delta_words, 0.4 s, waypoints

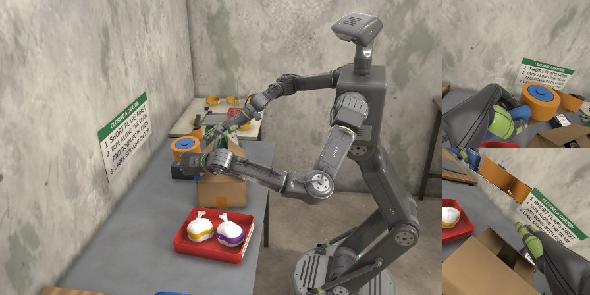R -6 712 1448, -17 99 -1, -98 -17 -8, 30, tips 56 104 74, 27 143 97, 5 154 102, -18 145 97, -40 122 85. L -137 638 1170, -5 58 82, 99 11 -2, 15, tips 19 -24 125, 22 -56 125, 5 -53 123, -11 -48 114, -23 -40 102. Base. Camera 959, -2 45 89, 100 5 0

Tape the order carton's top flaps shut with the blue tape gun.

R down 53 near 2 tipaway 0 close 1t499500500i500500500m500500500r500500500l500500500 L right 14 up 24 away 43 tipnear 10 cw 8 tipleft 12 close 15t497462485i497521490m500506497r501510493l505507494
